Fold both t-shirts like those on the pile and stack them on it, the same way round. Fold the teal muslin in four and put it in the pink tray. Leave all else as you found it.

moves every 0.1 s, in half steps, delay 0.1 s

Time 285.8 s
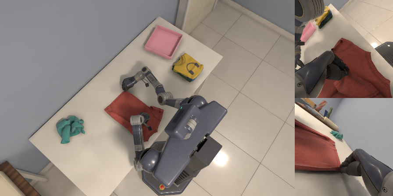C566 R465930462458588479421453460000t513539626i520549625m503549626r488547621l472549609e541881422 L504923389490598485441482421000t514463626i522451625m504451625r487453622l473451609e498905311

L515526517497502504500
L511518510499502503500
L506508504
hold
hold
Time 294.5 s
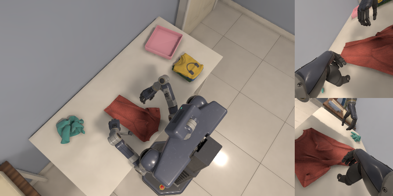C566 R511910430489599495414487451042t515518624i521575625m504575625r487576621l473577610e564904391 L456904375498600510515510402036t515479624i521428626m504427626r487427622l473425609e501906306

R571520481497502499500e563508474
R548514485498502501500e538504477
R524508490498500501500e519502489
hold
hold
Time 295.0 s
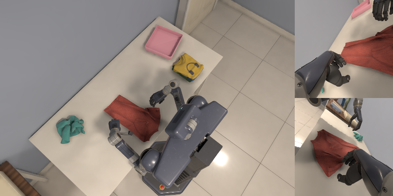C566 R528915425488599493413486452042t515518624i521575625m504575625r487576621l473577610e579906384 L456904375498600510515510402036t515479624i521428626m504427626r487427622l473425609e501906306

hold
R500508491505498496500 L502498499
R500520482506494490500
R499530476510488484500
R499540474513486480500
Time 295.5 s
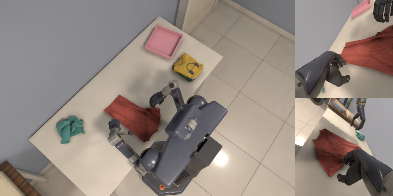C566 R527917423492600495414490450042t515518624i521575625m504575625r487576621l473577610e580907383 L456904375498600510515510402036t515479624i521428626m504427626r487427622l473425609e501906306

R496546478513488480500
R497548484513492480500
R499538489511496486500
R500526496507498492500
R501512497505498496500
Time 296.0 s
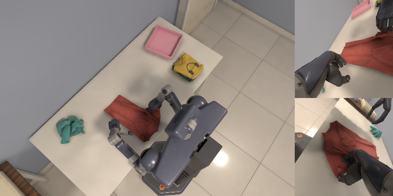C566 R527929419510599506419511442042t515518624i521575625m504575625r487576621l473577610e583906379 L456904375498600510515510402036t515479624i521428626m504427626r487427622l473425609e501906306

hold
hold
R502500499
Rt500504500i500496500m500496500r500496500l500497500
Rt500505500l500496500
Rt500505500i500495500m500496500r500495500
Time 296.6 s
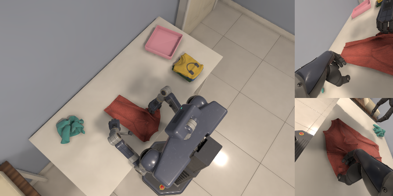C566 R527931419511599508420514442038t515520624i521573625m504573625r487574621l473575610e583906379 L456904375498600510515510402036t515479624i521428626m504427626r487427622l473425609e501906306

R503500501t500504500i500495500m500496500r500496500l500496500
Rt500503500m500496500r500496500l500496500
Rt500503500i500495500m500496500r500496500l500496500
R502500499498500501500t500503500i500495500m500496500r500496500l500495500
R503500501t500504500i500495500m500496500r500496500l500495500
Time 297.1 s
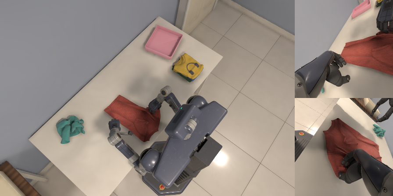C566 R527931419511599508420514442026t515526624i521566625m504567625r487567621l472569610e583906379 L456904375498600510515510402036t515479624i521428626m504427626r487427622l473425609e501906306

Ri500495500m500496500r500496500l500494500
Rt499504500i500495500m500496500r500496500l500494500
R502500499t499504500i500495500m500496500r500496500l500494500
R504500500501500502500t500504500i500495500m500496500r500496500l500494500
Rt500504500i500495500m500495500r500496500l500494500
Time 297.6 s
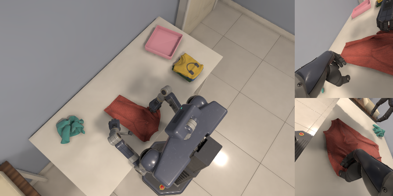C566 R528931419511599507420513442013t515531624i521558626m504561625r487561621l472560610e583906379 L456904375498600510515510402036t515479624i521428626m504427626r487427622l473425609e501906306

Rt500504500i500494500m500495500r500496500l500494500
R502500499t500505500i500494500m500495500r500496500l500494500
R503500501t500505500i500494499m500495500r500495500l501494499
Rt500505500i500494498m500495500r500495500
R503500501498500501500t500507500m500495500r500495500
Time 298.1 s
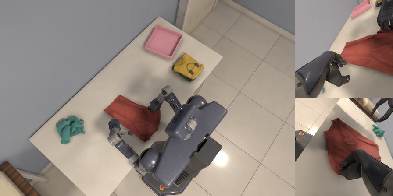C566 R528931420510599507420513442003t515535625i521551626m504554626r487554621l472550609e583906379 L456904375498600510515510402036t515479624i521428626m504427626r487427622l473425609e501906306

Rt500503499m500494499r500495500l500499500
Rt500507498i499498499m500498499r500495500
Rt501512496i499495498m501497498
Rt501517495i499493498m501496498
hold
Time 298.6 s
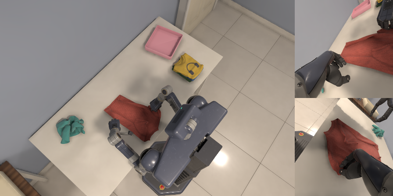C566 R528931420510599507420512442001t515536625i521551626m504551626r487547622l472549609e583906379 L456904375498600510515510402036t515479624i521428626m504427626r487427622l473425609e501906306

Ri499492497
hold
R502498499
R502492499
R504482500
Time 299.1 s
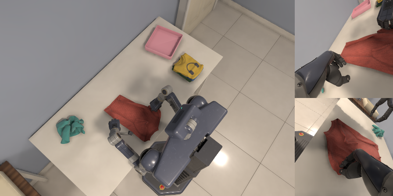C566 R528931420510599507420512442000t515536625i521551626m504552626r487547622l472549609e583906379 L456904375498600510515510402036t515479624i521428626m504427626r487427622l473425609e501906306

R507472501499498503500
R506466499497496504500
R504472498
R502480499498498501500
R499484498499498503500
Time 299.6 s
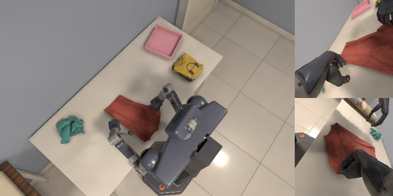C566 R529924420508599506421510440000t515537625i521551626m504552626r487547622l472549609e581907381 L456904375498600510515510402036t515479624i521428626m504427626r487427622l473425609e501906306

R499484498e504500513
R501484497499500503500e513500518
R502482495497498504500e518500523
R501480493e519498526
R499480494498498501500e518496527
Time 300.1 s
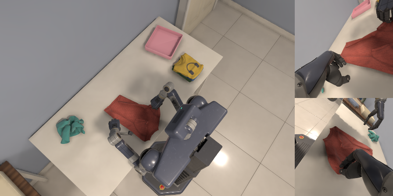C566 R529919419506600505421507439000t515537625i521551626m504552626r487547622l472549609e583907385 L456904375498600510515510402036t515479624i521428626m504427626r487427622l473425609e500906306

R499480494496498502500e513496523
R498482492e509498518
R499488494e506500513
hold
hold
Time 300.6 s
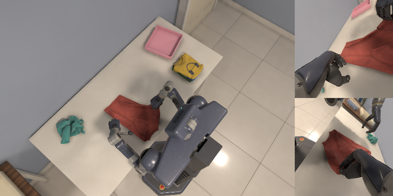C566 R528915418505600503422506438000t515537625i521551626m504552626r487547622l472549609e586906391 L456904375498600510515510402036t515479624i521428626m504427626r487427622l473425609e501906306

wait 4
R496494491499498503500
R489486483
R483480475
R479480470498498501500
R477484467
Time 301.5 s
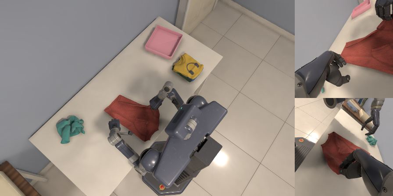C566 R526913415504600503423505437000t515537625i521551626m504552626r487547622l472549609e586906392 L456904375498600510515510402036t515479624i521428626m504427626r487427622l473425609e501906306

R474488464500498500500
R473492462
R474496464502498499500
R474496464
R472498465502498499500
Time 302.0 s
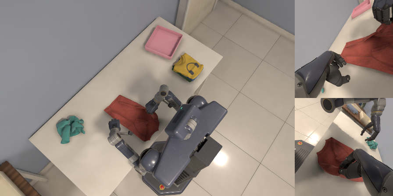C566 R518910405504600503424505435000t515537625i521551626m504552626r487547622l472549609e585905395 L456904375498600510515510402036t515479624i521428626m504427626r487427622l473425609e501906306

R472504465502498499500
R472508465502498499500
R475512466504498498500
R475518467
R475522467503500496500
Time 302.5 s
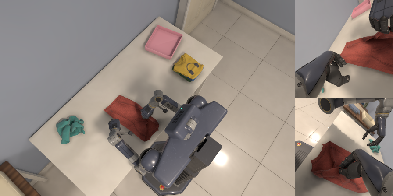C566 R510911396506600505425508434000t515537625i521551626m504552626r487547622l472549609e582905398 L456904375498600510515510402036t515479624i521428626m504427626r487427622l473425609e501906306

R476524469503498496500
R478528473503498496500
R480530472505498496500
R482532476505498497500
R483534479505498497500
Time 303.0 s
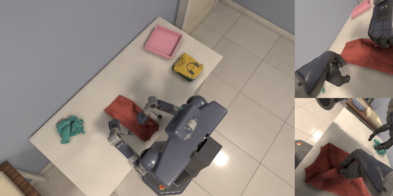C566 R503919388511599508427513433000t515537625i521551626m504552626r487547622l472549609e580904400 L456904375498600510515510402036t515479624i521428626m504427626r487427622l473425609e501906306

R489528483
R493520490504500498500
hold
R501502497500500500500
hold
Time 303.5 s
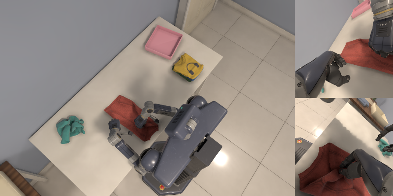C566 R500926385513598512428518433000t515537625i521551626m504552626r487547622l472549609e578904400 L456904375498600510515510402036t515479624i521428626m504427626r487427622l473425609e501906306

hold
R500502496e500498509
R496506491
R496508491
R497508490
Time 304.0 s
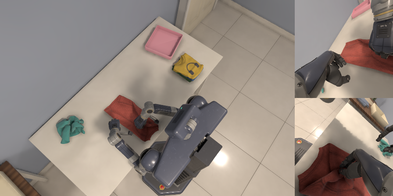C566 R500926384513598512428517433000t515537625i521551626m504552626r487547622l472549609e578904401 L456904375498600510515510402036t515479624i521428626m504427626r487427622l473425609e501906306

R498504492
hold
hold
hold
R499498498t501513496i500494498m500498498r500502500l500502501
R498498496t501504498i500503500m500505499r500508501l499507501
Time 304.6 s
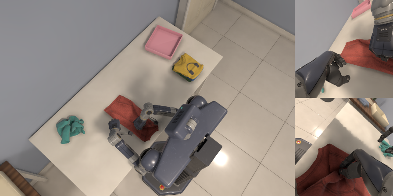C566 R499927382513598512428517433000t515537625i521551626m504552626r487547622l472549609e578904400 L456904375498600510515510402036t515479624i521428626m504427626r487427622l473425609e501906306

R497498495t500493499i500508499m500511500r499520502l499518501
R497498493t500489499i499515499m500511499r500515500l499519500
R497498495t500488500i500514500m500511500r501508499l501512499
R497498495t500494500i500509500r501505499l501505499
R497498495i500502500
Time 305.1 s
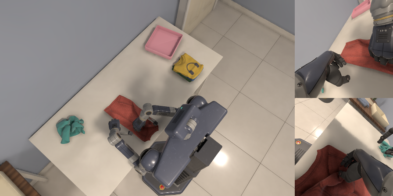C566 R498927381513598512428517433022t515528624i521565625m504564625r487564622l472568610e577904402 L456904375498600510515510402036t515479624i521428626m504427626r487427622l473425609e501906306

R497498495
hold
R501498497
hold
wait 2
R502488499499500503500t500496500i500504500m500504500r500504500l500505500
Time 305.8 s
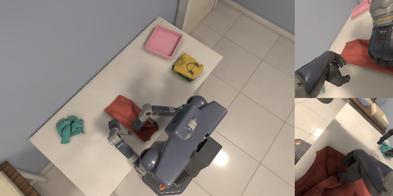C566 R497927380513598512428517433027t515526624i521567625m504568625r488568622l472570609e576904403 L456904375498600510515510402036t515479624i521428626m504427626r487427622l473425609e501906306

R500474500495500504500t500493500i500508500m500508500r500508500l500508500
R497462504493500508500
R495454509489500510500t500496500
R493458523489500510500m500501500
R493466537493500508500
